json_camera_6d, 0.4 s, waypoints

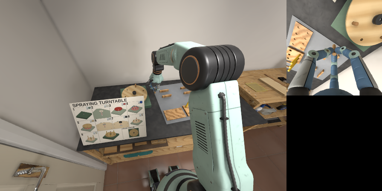R 91 -50 731, 1 66 75, -31 -71 63, 6, tips 0 -10 146, 9 5 146, -11 6 146. Base. Camera 692, 0 -67 -74
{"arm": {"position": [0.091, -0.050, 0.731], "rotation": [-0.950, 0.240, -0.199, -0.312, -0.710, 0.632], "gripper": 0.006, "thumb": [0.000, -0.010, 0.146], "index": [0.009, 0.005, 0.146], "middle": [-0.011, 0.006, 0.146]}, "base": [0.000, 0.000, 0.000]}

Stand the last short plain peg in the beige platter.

{"arm": {"position": [-0.011, -0.054, 0.735], "rotation": [-0.950, 0.237, -0.204, -0.312, -0.713, 0.628], "gripper": 0.000, "thumb": [0.000, 0.005, 0.137], "index": [-0.011, -0.006, 0.132], "middle": [0.008, -0.005, 0.133]}, "base": [0.000, 0.000, 0.000]}
